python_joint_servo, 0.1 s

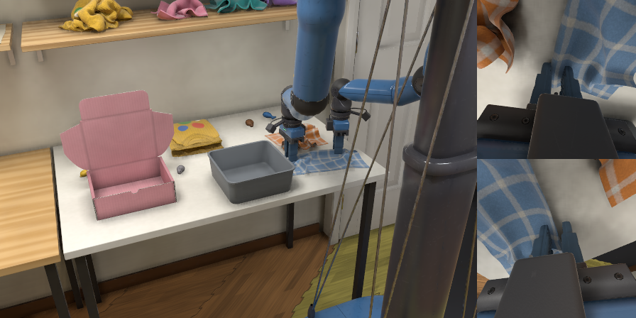R joints -19 7 71 0 -78 -49, 443 -94 798, 0 -1 -100, 93 -38 0, 18. L joints -19 11 65 0 -76 -70, 463 83 796, 0 1 -100, -100 0 0, 18. Torso joints 817. Base. Camera -831 763 1584, 82 -31 -48, -37 -93 -3
right.servo_j([-0.326, 0.120, 1.235, -0.005, -1.355, -0.857])
right.gripper.move(0.018)
left.servo_j([-0.339, 0.191, 1.138, -0.008, -1.326, -1.229])
left.gripper.move(0.018)
torso.move(0.817)
base.move(0.000, 0.000, 0.000)

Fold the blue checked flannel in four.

right.servo_j([-0.326, 0.117, 1.237, -0.005, -1.355, -0.857])
right.gripper.move(0.013)
left.servo_j([-0.332, 0.187, 1.142, 0.000, -1.322, -1.238])
left.gripper.move(0.012)
